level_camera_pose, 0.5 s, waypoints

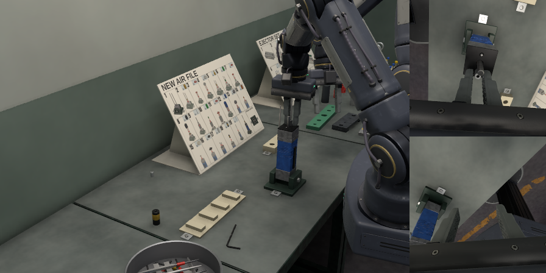R 362 540 1399, 4 94 -34, 99 0 13, 55. L 233 523 1274, 0 100 0, -89 0 46, 14. Base. Camera 721, -1 41 91, 100 2 0
R591635600504594466599500513055 L558631568500600500411500546014 B500500500

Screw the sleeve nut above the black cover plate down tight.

R590635600 L559631568500600500423500564000
